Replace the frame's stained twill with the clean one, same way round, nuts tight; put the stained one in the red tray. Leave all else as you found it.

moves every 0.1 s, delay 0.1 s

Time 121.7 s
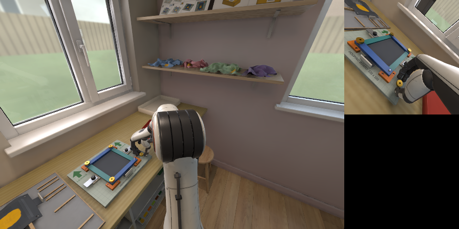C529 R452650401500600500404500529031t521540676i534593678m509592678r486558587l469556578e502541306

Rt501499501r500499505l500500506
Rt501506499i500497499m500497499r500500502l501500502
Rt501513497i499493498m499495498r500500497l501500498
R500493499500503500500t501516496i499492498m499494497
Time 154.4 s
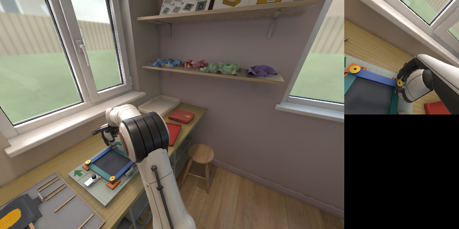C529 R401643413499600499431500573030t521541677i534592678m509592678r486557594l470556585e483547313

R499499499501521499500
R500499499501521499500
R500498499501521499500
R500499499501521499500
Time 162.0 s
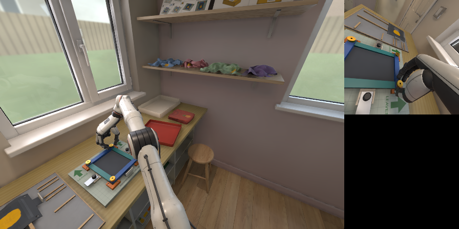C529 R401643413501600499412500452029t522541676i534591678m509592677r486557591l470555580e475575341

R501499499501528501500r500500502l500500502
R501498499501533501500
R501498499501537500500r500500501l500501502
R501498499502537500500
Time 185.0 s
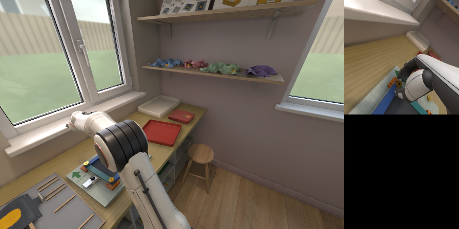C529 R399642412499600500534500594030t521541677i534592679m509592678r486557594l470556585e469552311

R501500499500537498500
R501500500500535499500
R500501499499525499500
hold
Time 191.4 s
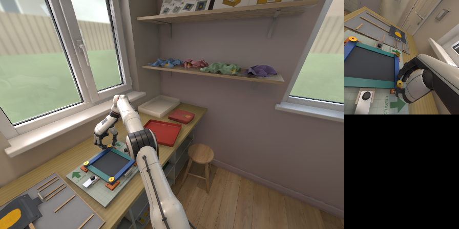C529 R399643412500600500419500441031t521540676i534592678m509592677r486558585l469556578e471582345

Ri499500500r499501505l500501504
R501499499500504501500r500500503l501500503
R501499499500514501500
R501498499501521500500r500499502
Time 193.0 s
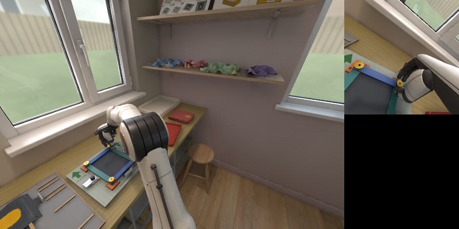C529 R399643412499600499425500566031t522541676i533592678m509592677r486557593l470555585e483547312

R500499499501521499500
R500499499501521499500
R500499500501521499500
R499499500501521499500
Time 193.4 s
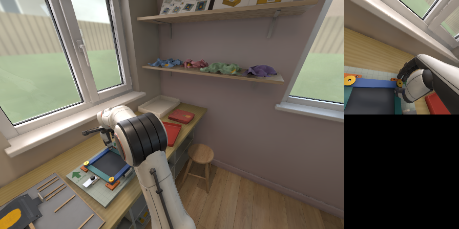C529 R399643411500600499446501584031t522541676i533592678m509592677r486557593l470555585e481546310

R500499500501522499500
R500499499501524499500
R500499499501530499500
R500499500501536499500
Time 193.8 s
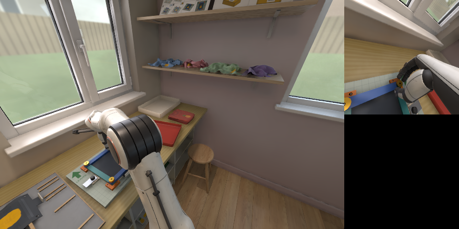C529 R399643411499600499483501599031t522541676i533592678m509592677r486557593l470555585e476548309

R500499501501539499500
R501499501500540498500
R501499500500540498500
R500500499500539499500
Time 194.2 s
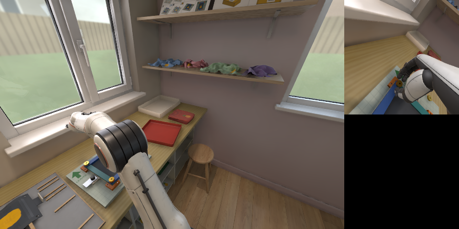C529 R399642412499600500534500594031t522541676i533592678m509592677r486557593l470555585e468553312

R500500500500537499500
R501500500499531498500
R501501499499517499500
hold
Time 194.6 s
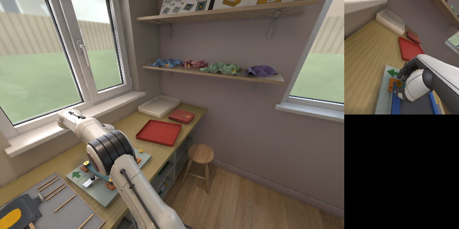C529 R399642412499600501578500563031t522541676i533592678m509592677r486557593l470555585e455568320

hold
hold
hold
R500500500i500499500
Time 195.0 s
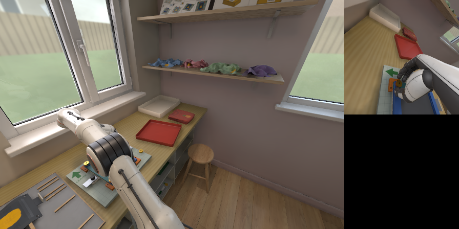C529 R399642412500600500581500559031t522541676i533592678m509592677r486557593l470555585e454570321

R500501500t500506500i500495500m500494500
Rt500510500m500490500
Rt500504500i500495500m500496500
Rt500499500i500495500m500496500
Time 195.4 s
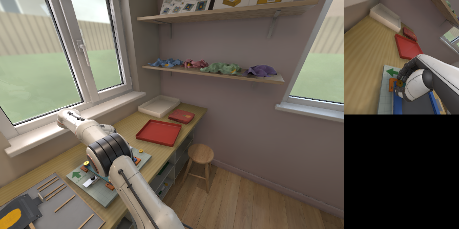C529 R398643412500600500581500559020t522546677i533588678m509586678r486557593l470555585e454570322

R502499500500498500500t500503499i500499499m500498499
R501499500500485500500t501510497i500497498m500495498r500500497l501500497
R501499499500472500500t501515496i499497498m500495498r500500496l501501496
R501498498500466500500t500511497m500497499r500500496
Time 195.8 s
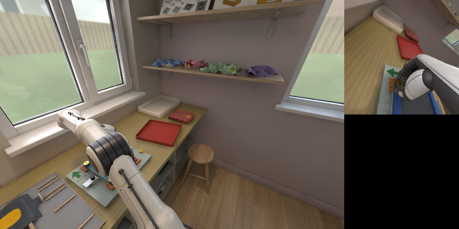C529 R399643412501600500571500571017t522547676i534586677m509585677r486557592l470556583e458563318

R501498499500461501500t500511497i499495499m500495498r500500496l501501496
R501498499500458501500t499512497i499494499m500494498r500500496
R501498499501460502500t500514496i499493498m500493497r500501496l501501497
R501498499501462502500t500516496i499492498r500501496l500501497
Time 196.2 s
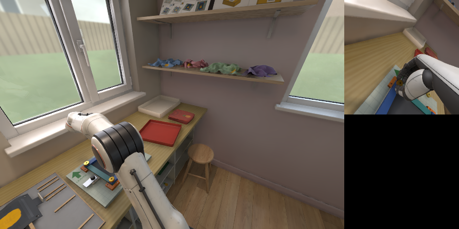C529 R399643412502600499526500596017t523548676i533586678m509585678r486557587l470557579e468553312

R502498499500464502500r500501496l500501497
R502498500500468502500m500493497r499501496l500501497
R502498500500474502500t499515495r499501497l500501497
R501498500500478501500
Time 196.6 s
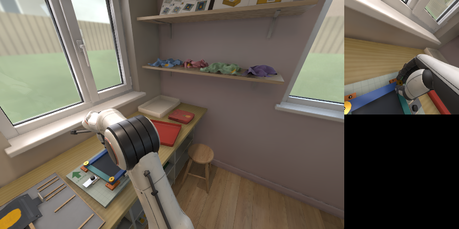C529 R398643412501600500473501596016t523548677i534586678m509585677r486558583l470558575e478547309

R501498500500479501500r500502498l500501498
R501498500500479501500
R502498500500479501500
R502498501500479502500
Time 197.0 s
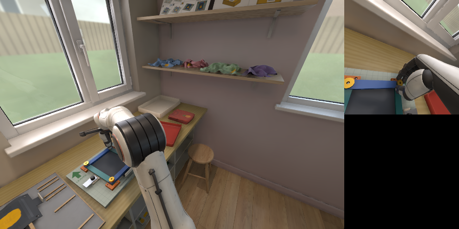C529 R398643411501600500443501582016t522548676i534585678m509585678r486560580l469560573e481546310

R501499501499479502500
R501499501499479501500
R501498500500479501500
R501499500500477501500
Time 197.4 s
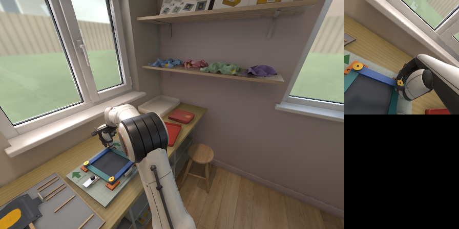C529 R399643412501600500420500560016t522548676i534585678m509585678r486560580l469560572e482548314

R501499500499473501500
R501498500499470501500
R500499500499468501500
R500499500499464500500
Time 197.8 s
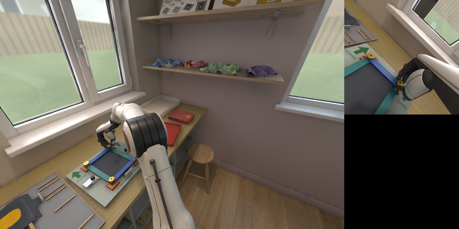C529 R399643412500600501402500518016t522548676i534585678m509585678r486560580l469560572e481555325

R501499500499462500500
R501498499498468500500
R501496499498484500500
R501495499
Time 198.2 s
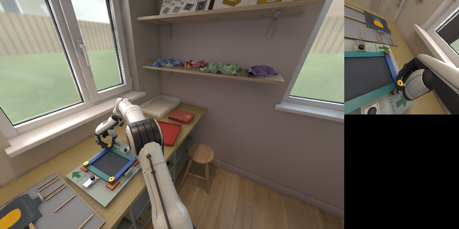C529 R399643412500600501404500472016t522548676i534585678m509585678r486560580l469560572e477565335

hold
hold
hold
R501499499t500508498i499496499m500496499
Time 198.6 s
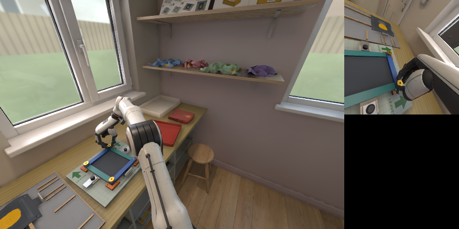C529 R399642412500600500405500469016t522548676i534585678m509585678r486560580l469560572e476567336

R501501500t500501500i500499500m500499500
Rt500499500i500501500m500501500
R501499499500502500500t500499500i500501500m500502500
R501499499500515500500t500498499i500502499m500502499
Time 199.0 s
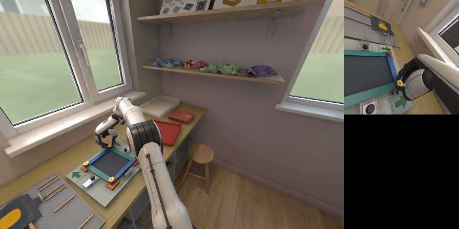C529 R399643412500600500405500470019t522546677i534587678m509587678r486560580l469560572e476567336

R501498499500530500500t500498500i500503500m500503500
R501498499501536500500t500495500i500505500m500504500r500498503l500499502
R500498499501535500500i500505500r500497509l501497507
R500499498501533501500i500502500r500498508l500498505
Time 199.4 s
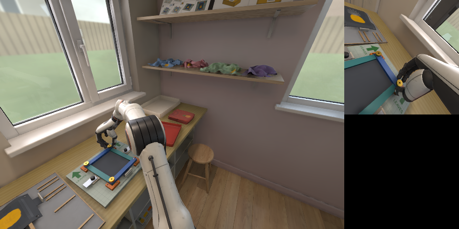C529 R399643412500600499402501518029t522542677i534592678m509591678r486558583l469558575e481555324

R501499499502531500500m500501500l501498507
R501499499502528500500r500500503l501499506
R500498498502524500500r500500503
R500499498501522499500r500500503
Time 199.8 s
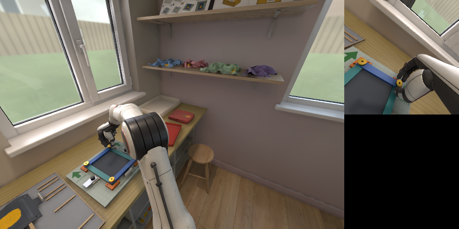C529 R399643412500600499416500554030t522541676i534592678m509592678r486557589l470556583e483549317

R500499499501521499500r500500503l500500501
R500499499501521500500r500500503
R500499499501521500500
R499499498501521499500
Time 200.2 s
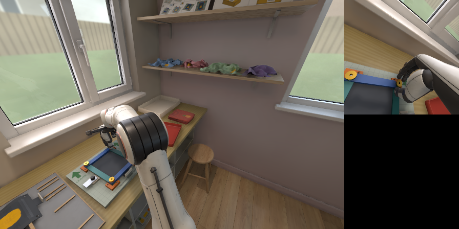C529 R399643412499600499441500581030t522541677i534592678m509592678r486557593l469556584e482546310

R500499499501521499500
R500499499501521499500
R500500499501521499500
R500500499500526499500
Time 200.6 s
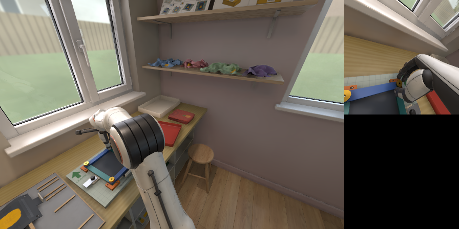C529 R399643412499600500470500595030t522541677i534592678m509592678r486557594l469556584e479546308

R500499499500532499500
R500499500501535498500
R500500500501538498500
R501500500500541498500
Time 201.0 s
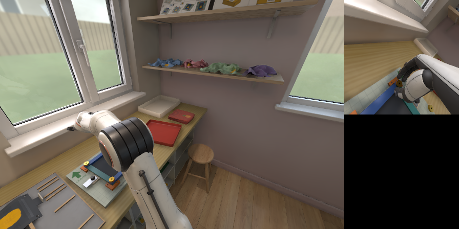C529 R399642412499600500514500599030t522541677i534592678m509592678r486557594l469556584e473549309

R501500499500541498500
R500501499500538499500
R501501500500536499500
R501501499499529499500
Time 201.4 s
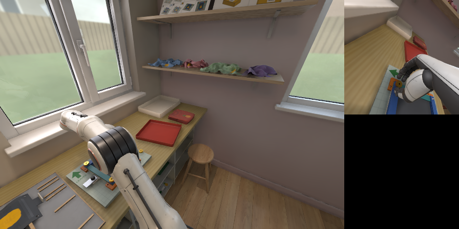C529 R399642412499600501573500568030t522541677i534592678m509592678r486557594l469556584e457565319

R500501498499514499500
hold
R501499499499500499500
R501500500
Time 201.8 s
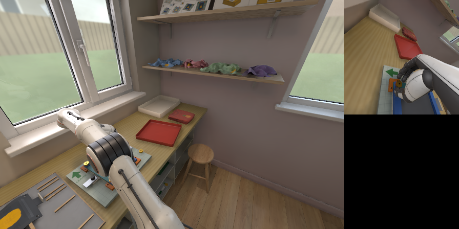C529 R399642412500600501581500559030t522541677i534592678m509592678r486557594l469556584e454570321

hold
Rt500505500i500495500m500495500
hold
R501500500i500495500m500495500
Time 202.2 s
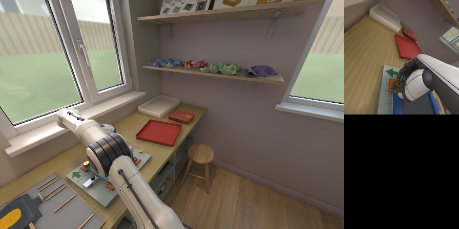C529 R399643412500600500581500559026t522543677i534589678m509590678r486557594l469556584e454571322

Rt499499500i500495500m500495500
Rt500501500i500499500m500499500
Rt500508498i499498499m500498498r500500498l501500499
R501499499t501515496i499495498m499495497r500500496l501501496
Rt501517495i499493497m499493497r500500496
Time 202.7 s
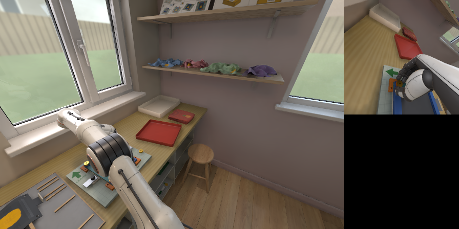C529 R399643412500600500581500559020t522545677i534586678m509586678r486557593l470556584e454571322

Rr500500496l501501496
Ri498492498m500493498r500500496l501501497
Ri498492498r500500496l500501497
Rr500501496l500501497
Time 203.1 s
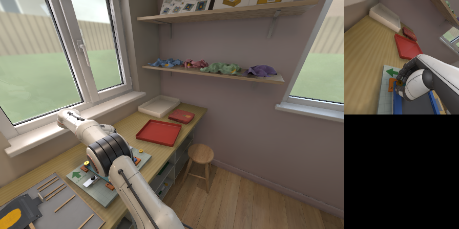C529 R399643412500600500581500559016t521547676i534585678m508584677r486557587l470557578e454571322

R501498500500493500500r500501496l500501497
R501498500500479500500
R501499499500469501500m500494497r499501496l500501497
R501498499500464501500
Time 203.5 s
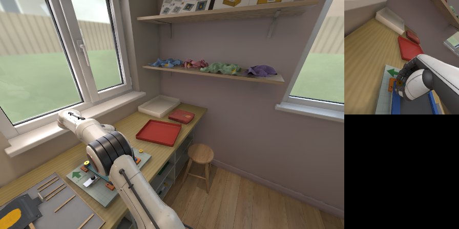C529 R399643412501600500567499574016t522547676i533585678m509584677r486558583l470559575e460562317

R501498499500460501500
R501498499500459501500r500502498l500500499
R501498499500460502500
R501498499500463502500
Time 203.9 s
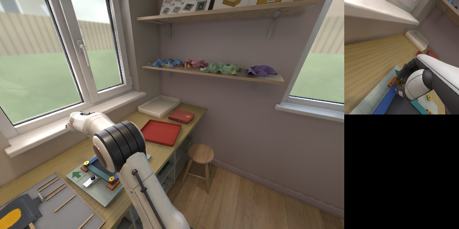C529 R399643412502600499521500598016t522547676i533585678m509584677r486559580l469559573e469552311

R502499499500465502500
R502499499501470502500
R502498500501476502500
R501498500500479501500
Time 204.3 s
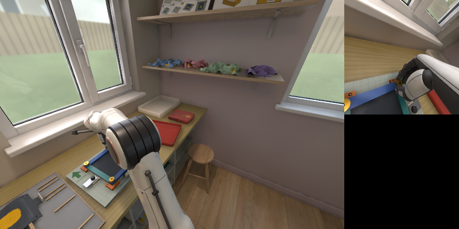C529 R399643412501600500469500595016t522547676i533585678m509584677r486560579l469559572e478547309

R501498500500479501500
R502498500500479501500
R502499500499479501500
R501499501499479501500
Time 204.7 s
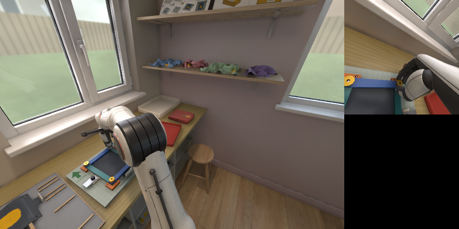C529 R399643412501600501437500578016t522547676i533585678m509584677r486560579l469559572e482547311

R501499500499479501500t499515496r499501500
R501499500499479501500
R501499500499479501500
R501499500499475501500
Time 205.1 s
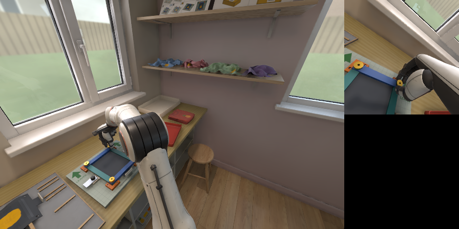C529 R399643412501600500418501557016t521547676i533585678m509584677r485561579l469559572e482548315

R501499500499471501500
R500499500499469501500
R500499500499467501500
R501499500499464501500
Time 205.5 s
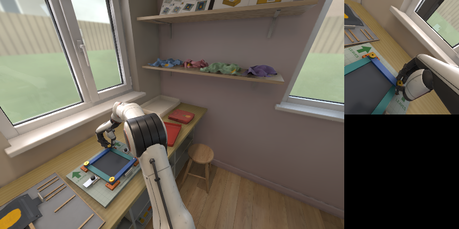C529 R399643412501600501402501518016t521547676i533585678m509584677r485561580l469559572e481554323

R501499500498462501500
R501498499498474500500
R501496499
hold
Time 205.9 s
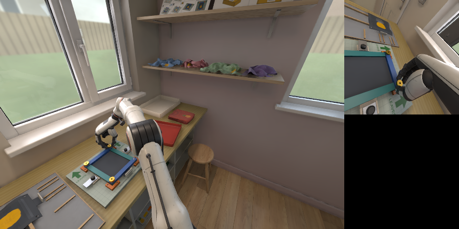C529 R399643412500600501405500470016t521547676i533585678m509584677r485561580l469559572e477566335

R500496499499500500500
hold
R501498499
Rt501512496i499493497m500495498
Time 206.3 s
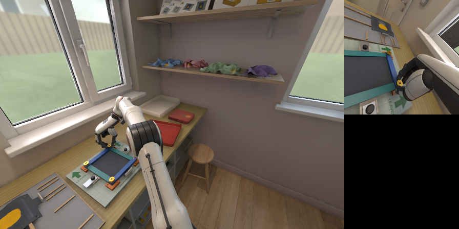C529 R399642412500600500405500469016t521547676i534585678m509584677r485561580l469559572e476567336

R501499499t500505498i500497499m500498499
R501501499t500499500i500501500m500501500
Rt500499500m500501500
R501499499500501500500t500499500i500502500m500502500
R501499499500513500500t500498500i500502500m500502500
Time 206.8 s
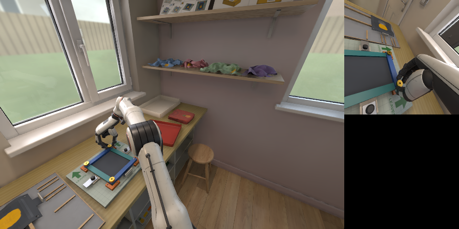C529 R399643412500600500405500470020t521545676i534587678m509586677r485561580l469559572e476567336

R501499499501528500500t500496500i500505500m500504500r500500501l500500501
R501498499501536500500m500505500r500500504l500500504
R500498499501535501500r500498505l501497507
R500498499501532501500t501499500r500497509l501498504
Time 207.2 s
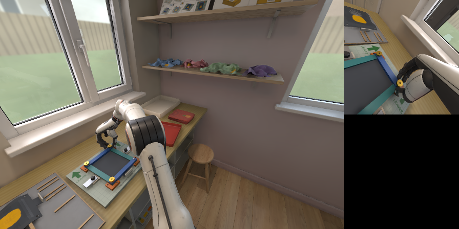C529 R399643412500600499400500510028t520541676i534591678m509591677r485561582l468559575e480558328

R500498499502532500500r500499506l501498506
R501498499502529499500r500501505l501499505
R500499498501525500500r500500503l501498504
R500499499501522500500r500500503l501500502
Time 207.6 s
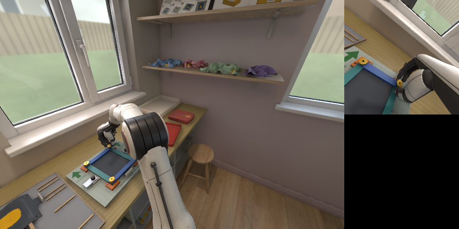C529 R399643412500600499417500556030t521541676i534592678m509592677r486559591l469556583e483548315

R500499499502521499500r500499502l501500502
R500498499502521499500r500499502
R500498499501521500500
R500499499501521500500r500499501
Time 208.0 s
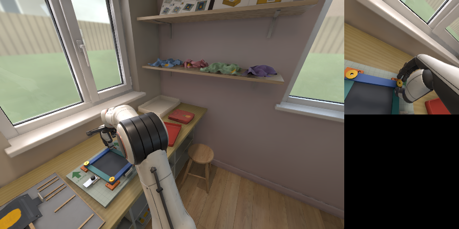C529 R399643412499600499440500580030t521541676i534592678m509592677r486558593l470556585e482546310

R500499499501521499500
R499499499501520499500
R500499499501521499500
R500500499500525499500
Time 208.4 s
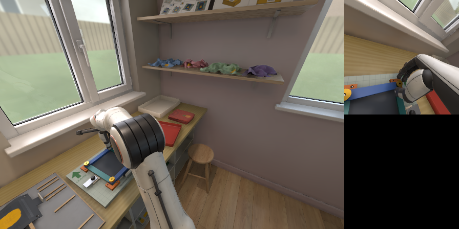C529 R399643412499600500464500593030t521541676i534592678m509592677r486557594l470556585e480546309

R500499500500531499500
R500499500501535499500
R500499500501537498500
R500500500500540498500
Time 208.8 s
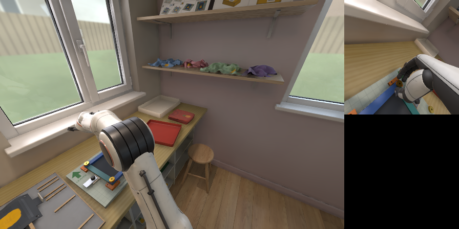C529 R399642412499600500519500598030t521541676i534592678m509592677r486557594l470556585e471551310

R500500500500541498500
R500500499500539498500
R501500499500536499500
R501501499499531499500
